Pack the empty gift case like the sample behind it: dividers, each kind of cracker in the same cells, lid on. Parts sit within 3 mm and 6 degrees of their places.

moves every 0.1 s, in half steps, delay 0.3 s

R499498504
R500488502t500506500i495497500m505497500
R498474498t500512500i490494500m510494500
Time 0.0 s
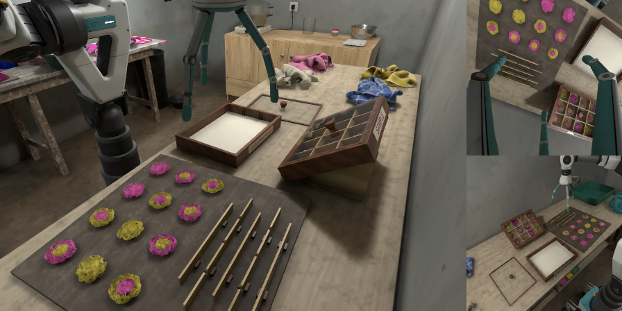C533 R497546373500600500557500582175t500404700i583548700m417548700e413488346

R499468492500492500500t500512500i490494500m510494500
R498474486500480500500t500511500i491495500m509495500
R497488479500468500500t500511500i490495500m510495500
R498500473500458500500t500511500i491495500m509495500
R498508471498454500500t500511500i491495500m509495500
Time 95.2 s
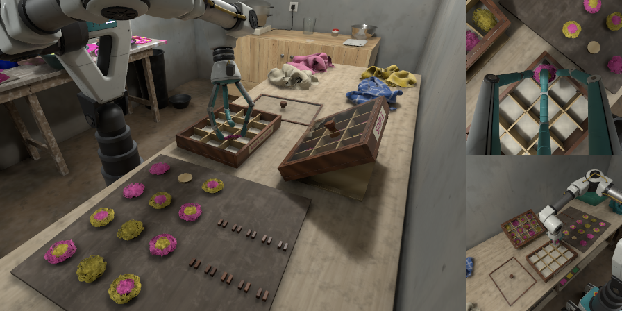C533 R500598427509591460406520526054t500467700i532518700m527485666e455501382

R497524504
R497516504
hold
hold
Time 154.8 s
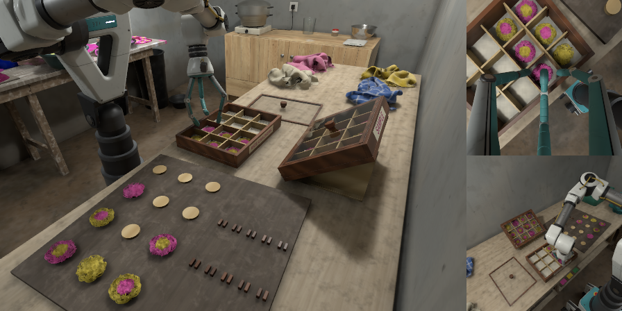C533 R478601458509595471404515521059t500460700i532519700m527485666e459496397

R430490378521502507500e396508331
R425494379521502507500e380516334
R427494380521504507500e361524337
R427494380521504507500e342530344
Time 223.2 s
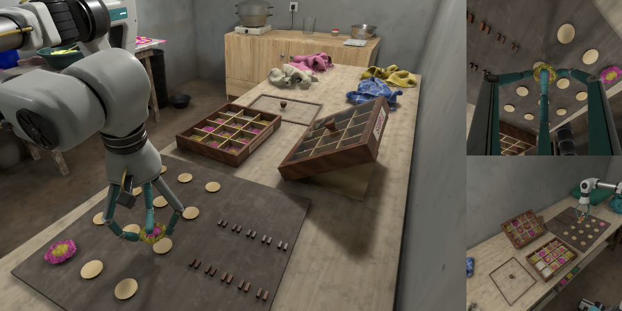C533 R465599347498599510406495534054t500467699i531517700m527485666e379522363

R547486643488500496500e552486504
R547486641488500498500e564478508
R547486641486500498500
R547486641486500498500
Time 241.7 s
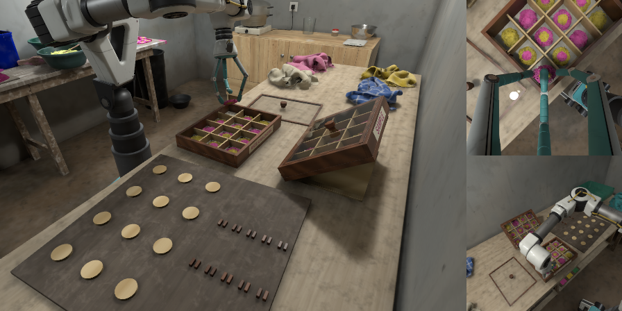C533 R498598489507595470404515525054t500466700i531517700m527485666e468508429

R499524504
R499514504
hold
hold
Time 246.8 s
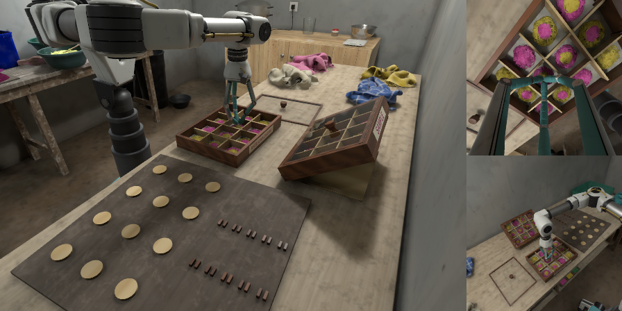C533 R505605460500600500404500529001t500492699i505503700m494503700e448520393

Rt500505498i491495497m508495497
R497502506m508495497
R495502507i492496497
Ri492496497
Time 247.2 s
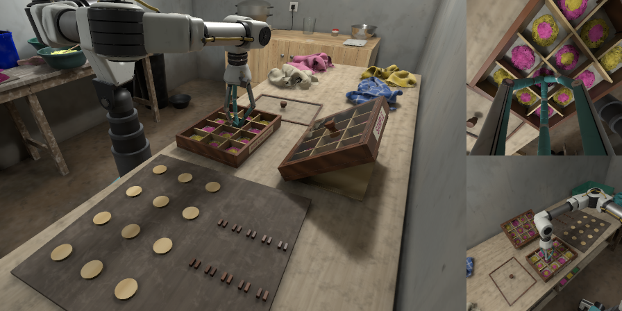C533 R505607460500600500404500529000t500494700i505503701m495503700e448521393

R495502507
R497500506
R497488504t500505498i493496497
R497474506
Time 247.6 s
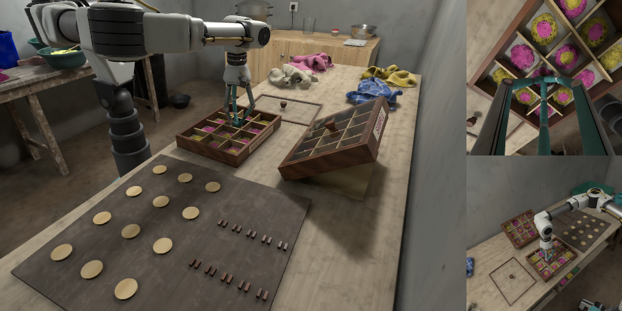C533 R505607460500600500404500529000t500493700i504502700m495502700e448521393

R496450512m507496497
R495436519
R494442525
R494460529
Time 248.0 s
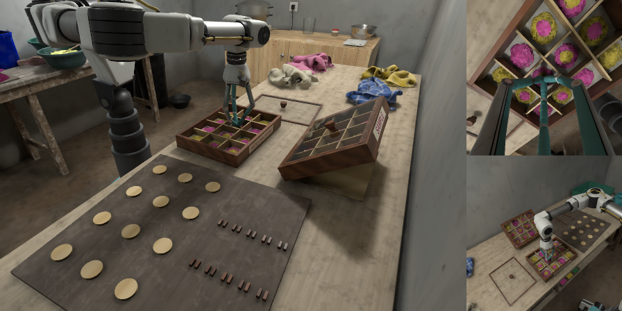C533 R504605461500600500404500529000t500494700i505502700m495502700e448520393

R494478525
hold
Ri493496497
hold
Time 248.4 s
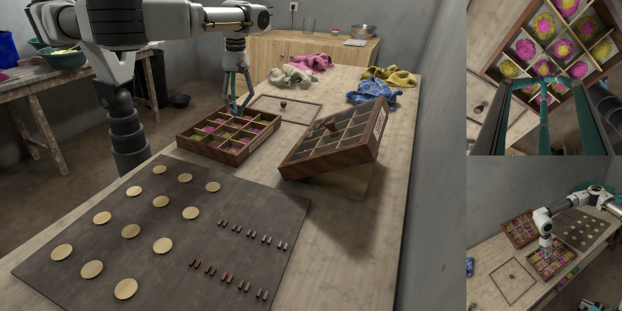C533 R504597464500600500404500529000t500494700i505502700m495502700e449516394

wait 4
Rt500504498i494496497m506496497
hold
hold
hold
R484498496
R470500487
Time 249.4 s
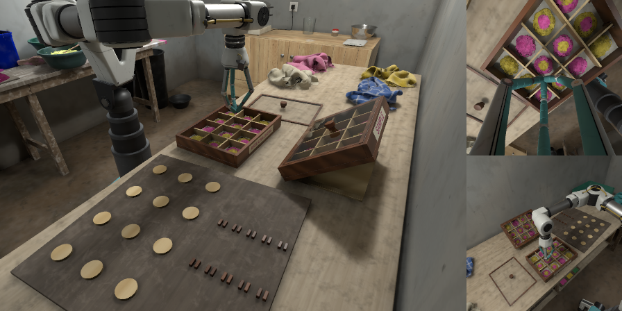C533 R503596465500600500404500529000t500493699i505502700m495502700e449516395

R443502475e458496457
R423504464
R407506458
R405508457
R424522466
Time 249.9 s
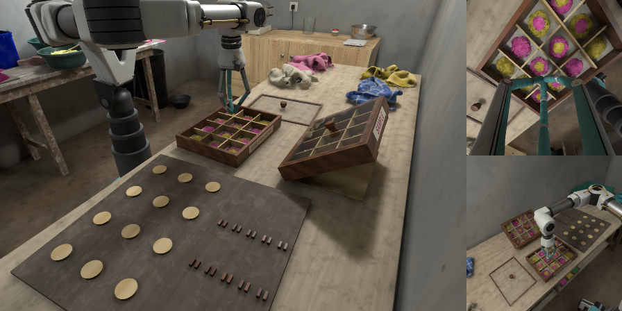C533 R498596463500600500404500529000t500493699i505502700m495502700e444515390

R447536478
R471544490
R488542496
R496534501
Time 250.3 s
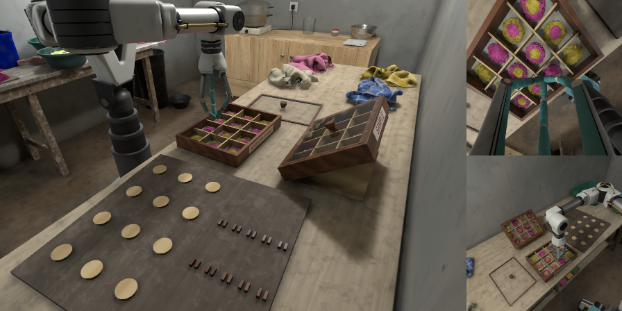C533 R485598456501600500404501529000t500493699i505502700m495502700e436516383

R498526502
hold
hold
R498500502
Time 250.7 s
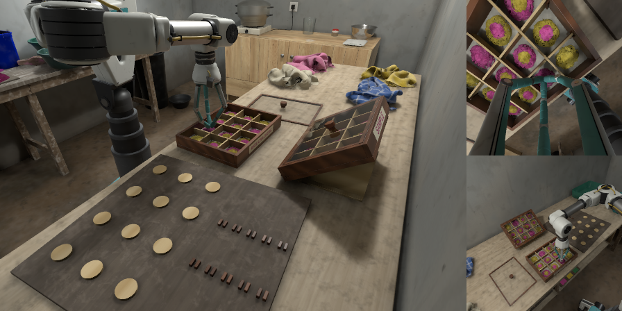C533 R482606455500600500404500529000t500493699i505502700m495502700e434520381

R496500499
R494500497
R492500497
R494500497
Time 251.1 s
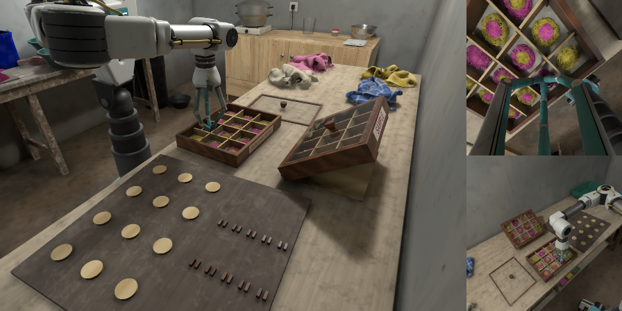C533 R482607455500600500404500529000t500493699i505501700m495502700e434520381

R496498499
R498488500
R498474502i495497497m505497497
R497450510e496476499
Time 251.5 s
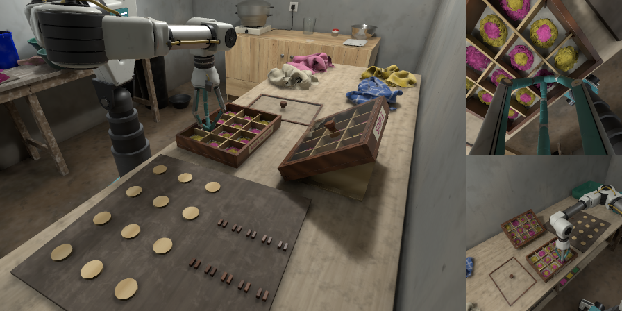C533 R481607454500600500404500529000t500493699i505501700m495501700e433520381

R495436517e499464504
R494442527
R493460531
R494478525
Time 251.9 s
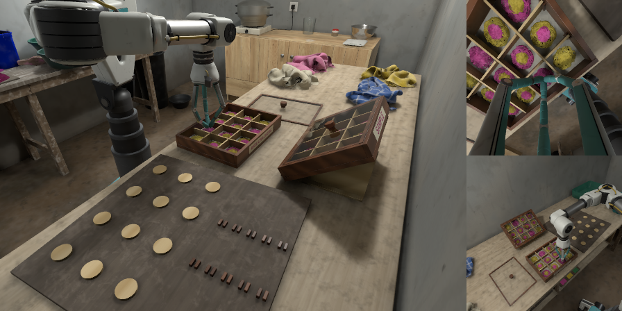C533 R481602454500600500404500529000t500493699i505502699m495502699e433519380

hold
R497494508
hold
Rm506496498
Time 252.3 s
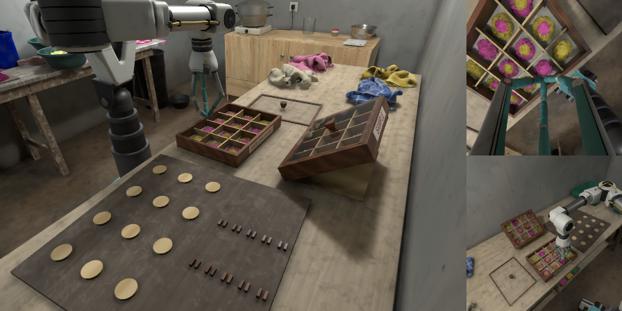C533 R480596458500600500404500529000t500493699i505502699m495502699e435514382

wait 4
R495500491
R489500476
R479502452
R472504433
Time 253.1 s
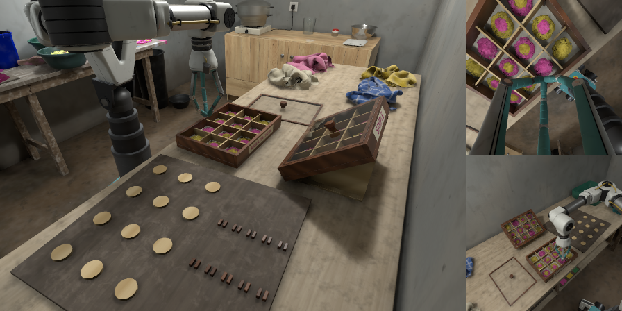C533 R480596458500600500404500529000t500493699i505502699m495502699e435514383

R470510421
R469514423
R476528442500500500500
R485540463
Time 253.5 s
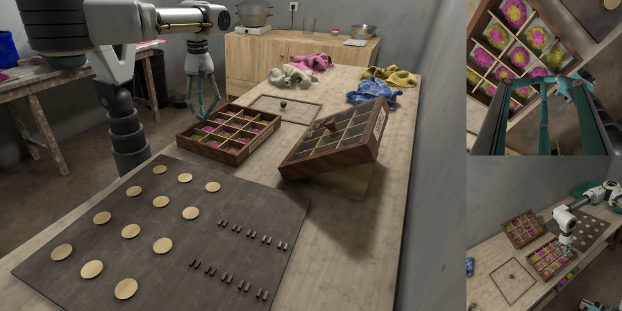C533 R477597450500600500404500529000t500493699i505502699m495502699e429515378

R492542485
R497538495
R498528502
R498520502e496506497
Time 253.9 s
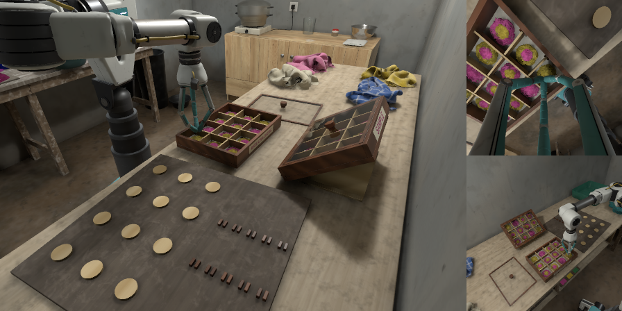C533 R473602441500600500404500529000t500493699i505502699m495502699e418518372

R500512502
hold
R497500504
hold
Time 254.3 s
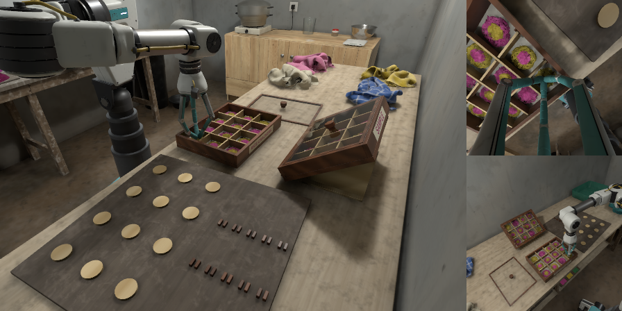C533 R473607440500600500404500529000t500493699i505502699m495502699e418521372

R495498503
R493498503
hold
hold
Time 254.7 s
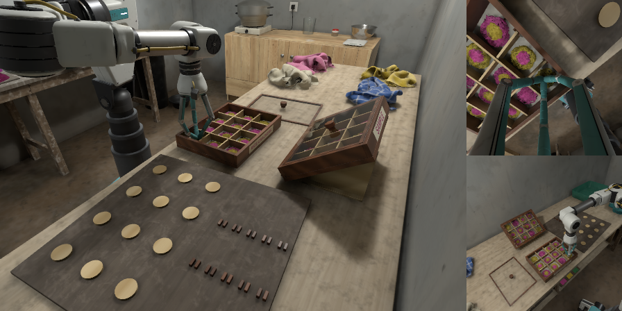C533 R473607440500600500404500529000t500493699i505502699m495502699e418521372

R500486502
R500472502
R498450510
R495438517
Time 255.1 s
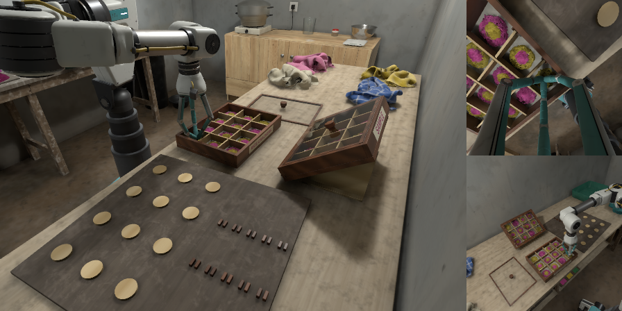C533 R472607440500600500404500529000t500493699i505502699m495502699e418520372

R492444527
R491460531
R492478525
hold
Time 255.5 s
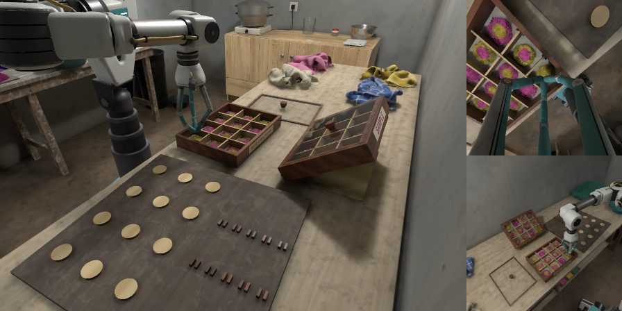C533 R472600442500600500404500529000t500493699i505502699m495502699e418518372

R499494508
hold
hold
hold
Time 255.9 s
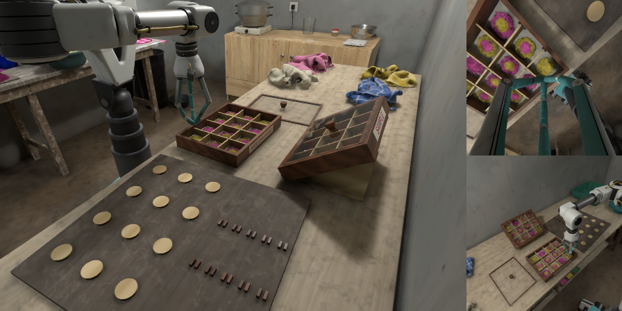C533 R471596445500600500404500529000t500493699i505502699m495502699e420516373

hold
hold
Ri494496498
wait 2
R512498500
R529498496
R556500490e521500511
R579502484e528500514
R596504482e537502520
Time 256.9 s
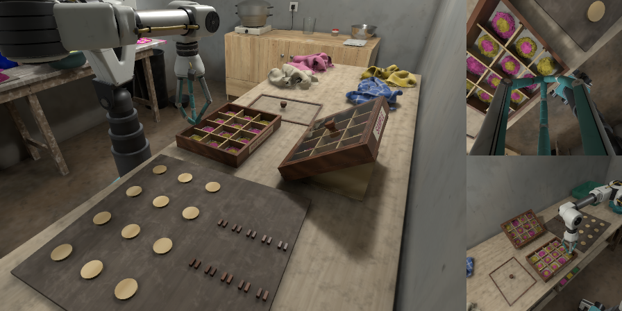C533 R472596445500600500404500529000t500493699i505502700m495502699e420516373

R602504479e541506522
R604502479e543506525
R604502479
R602504479
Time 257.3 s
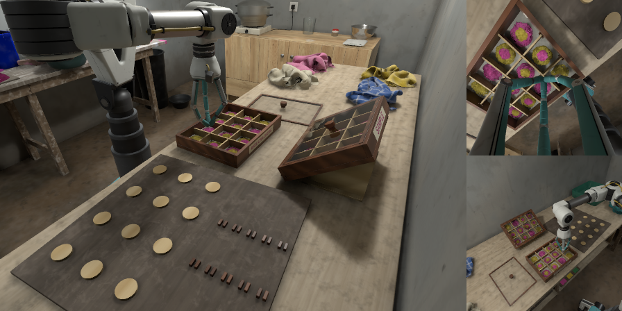C533 R487597442499600500404499529000t500493699i505502700m495502699e427516377

R596508480
R573522485
R548534491
R523542497t500504499
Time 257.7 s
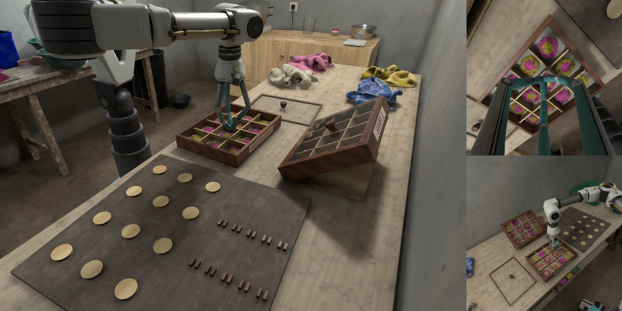C533 R503598438499600500404499529000t500493699i505502700m495502699e435517382

R510540502
R502532502
R500524502
hold
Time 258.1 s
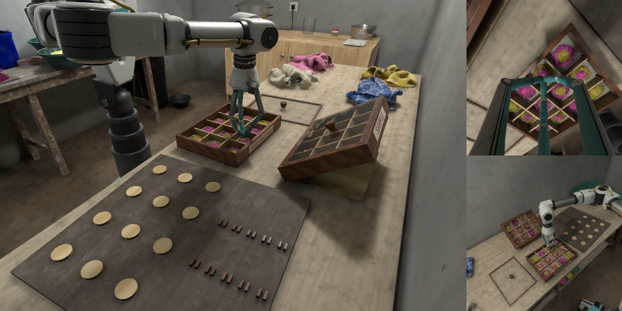C533 R509603436499600500404499529000t500493699i505502700m495502699e438520384

hold
R499500504
R497500506
R497500508
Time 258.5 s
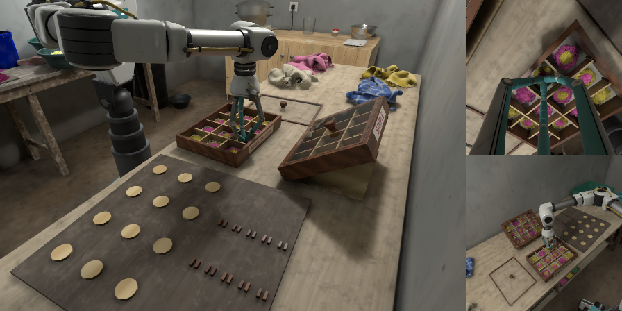C533 R510607436500600500404500529000t500493699i505501699m495502699e439522384

R497500508
Rt500507498i491495497m509495497
R497498504t500512495i485492493m515492493
R497488504t500515494i481490491m519490491
R497472504
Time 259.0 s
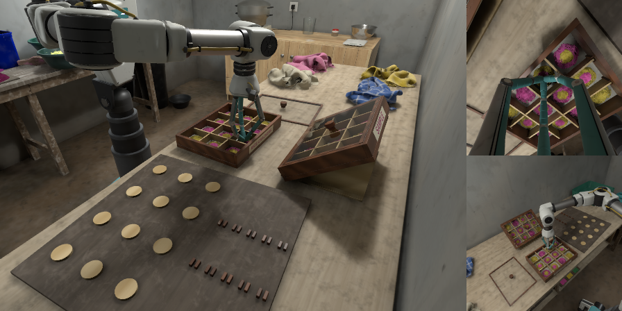C533 R510607437500600500404500529000t500493699i505501699m495501699e439522384

R498450512
R495434519i481489491
R494442527
R492460529t500514495i480489491m519490491
R494478525
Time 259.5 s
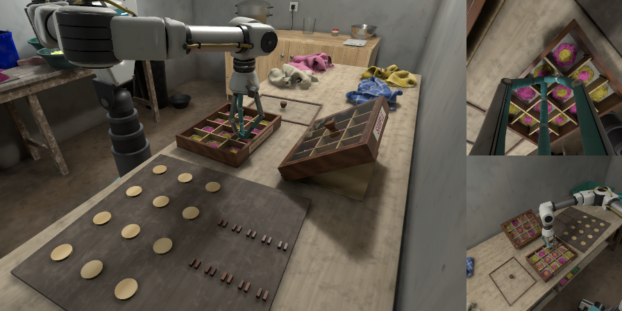C533 R509602438500600500404500529000t500494699i504502699m496502699e439519385

Rt500506498i490495496m509495496
Rt500503499i494497498m506496498
hold
hold
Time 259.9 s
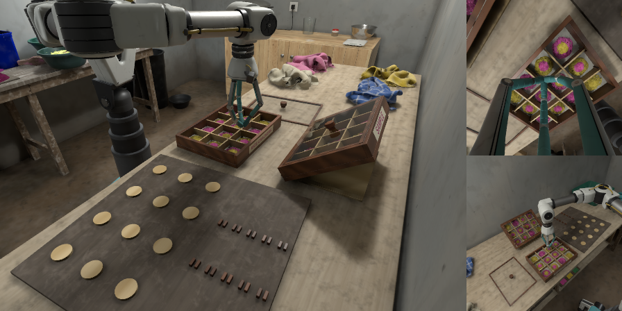C533 R508596442500600500404500529000t500495699i504502700m496502699e440517386

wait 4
R508500511
R521502523e520498517
R540506541
R555512551m506496497
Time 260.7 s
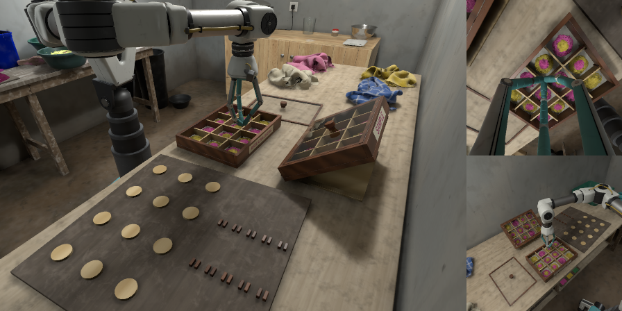C533 R508596442500600500404500529000t500494699i505502700m495502700e440517386

R549526548
R535540536i494496497
R517544519
R507540509
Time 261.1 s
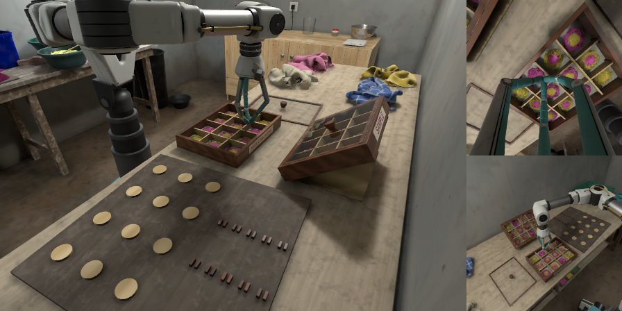C533 R515597448500600500404500529000t500494699i505502700m495502700e445517391

R501532504
R499524504
R500514502
hold
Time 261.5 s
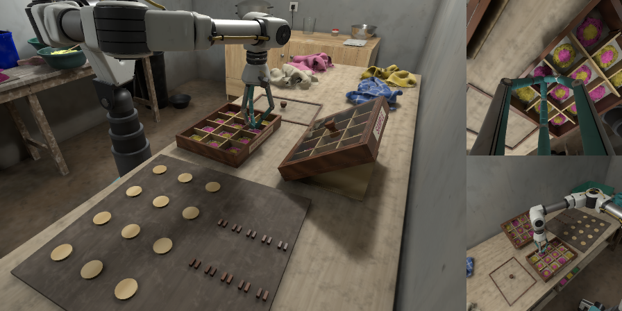C533 R518605451500600500404500529000t500493699i505502700m495502700e450521395

R500500502
R501500504
hold
R503500505i494497498
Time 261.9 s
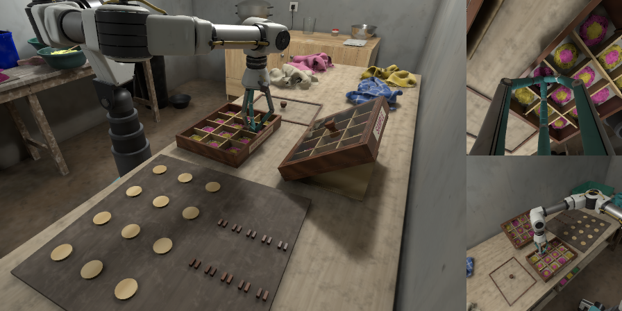C533 R518607451500600500404500529000t500493699i505502700m495502700e450522395

R501500504
R499498504
R499488504
R499474506
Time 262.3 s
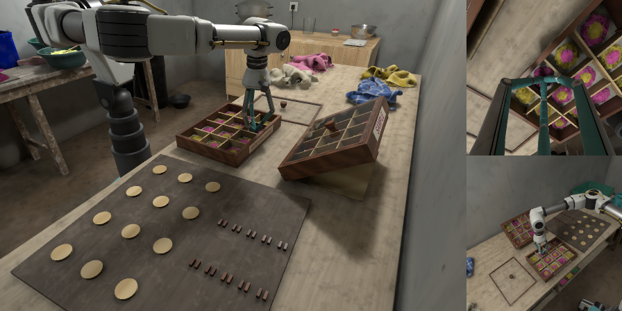C533 R519607451500600500404500529000t500493699i505502700m495502699e450522396

R498450512
R495436519
R492442527
R492460529
R494476523
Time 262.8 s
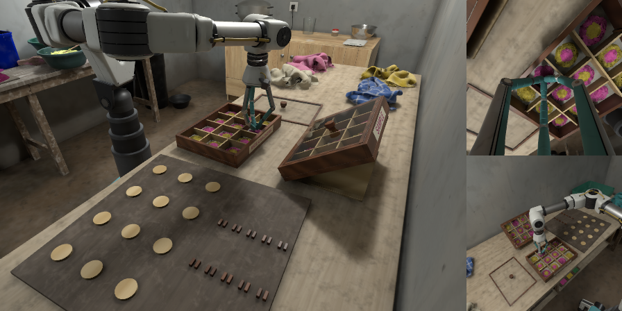C533 R519604452500600500404500529000t500493699i505502700m495502699e450521396

hold
hold
hold
R497498504
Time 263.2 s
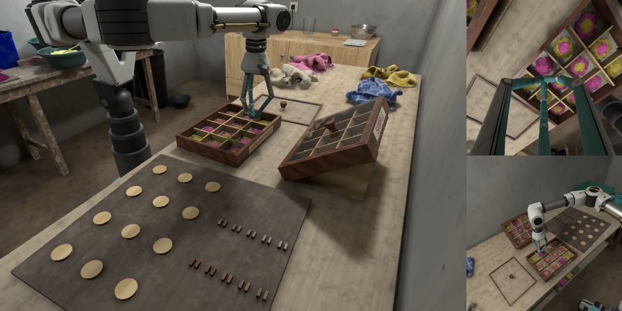C533 R518596456500600500404500529000t500493699i505502700m495502699e451517397

hold
Rt500504499
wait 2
R499484504t500502499i496498498m503498498
R503470507500498500500t500492500i506503500m494503500
R509462520500492500500t500482500i516509500m484509500
R517466533500484500500t500481500i519511500m482511500
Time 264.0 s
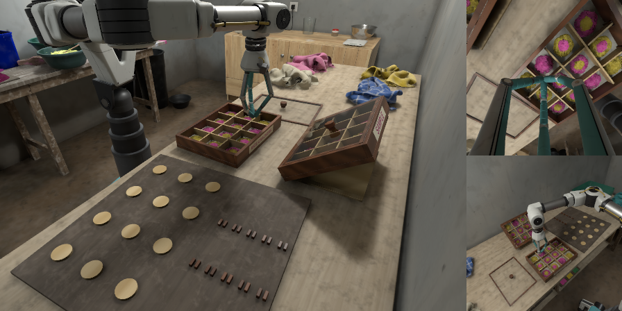C533 R518596456500600500404500529000t500493699i505502700m495502699e451517397

R530476555500474500500i513508500m487508500
R542488573500466500500t500496500
R550494586500460500500m499501500
R553498593498456500500
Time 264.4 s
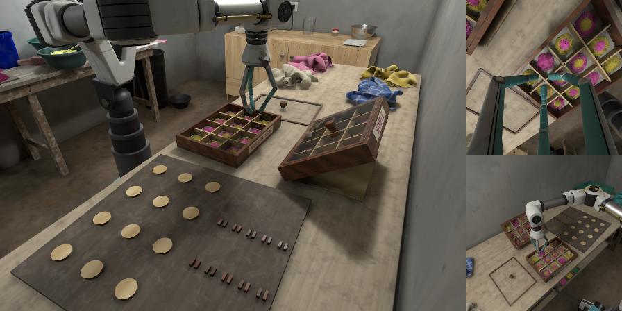C533 R519591458500600500403500526031t500477699i519510700m481510699e453515399

R554500595498454498500t500501500
R556500598500454498500i499500500m501500500
R556500598500454498500
R556500598500454498500
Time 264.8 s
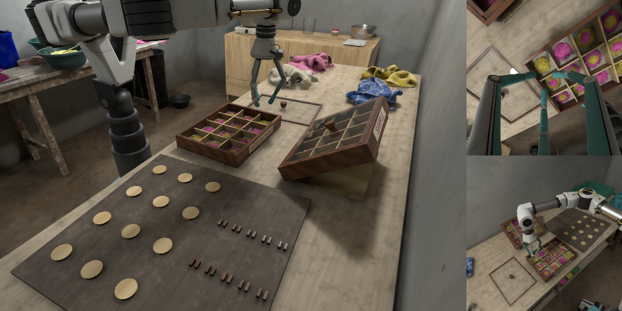C533 R528590472499600500400499502042t500473699i524513700m476513699e463515415

R554500597500454498500
R554500597500454498500
R553500593500454498500
R548502586500458498500
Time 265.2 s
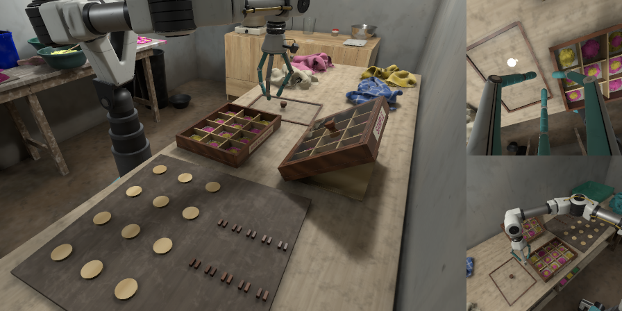C533 R536590486499600500402499479040t500473699i523513700m477513699e469516428

R538516570500466498500
R528530553500476498500
R518540531
R508540515
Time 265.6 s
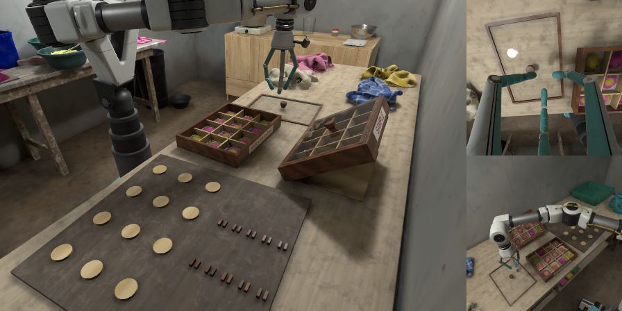C533 R546591502499600500412499453040t500473699i523513700m477513699e474519451

R501528506
hold
R498506502
hold
